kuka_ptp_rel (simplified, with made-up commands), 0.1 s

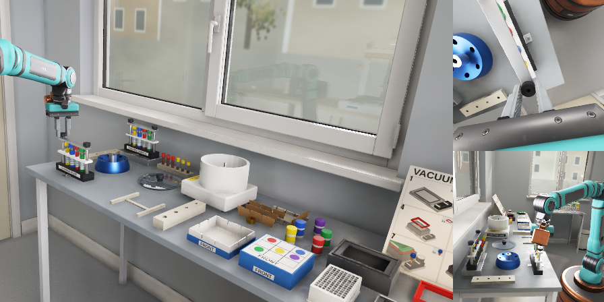R joints -22 6 96 0 78 -45, 669 250 150, 0 0 -100, -92 39 0, 25. Camera -383 -913 533, 89 38 -26, 41 -90 10

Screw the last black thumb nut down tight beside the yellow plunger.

PTP_REL {A1 0.01, A2 0.02, A3 -0.02, A4 0.03, A5 0.00, A6 11.74}
GRIP(0.0)
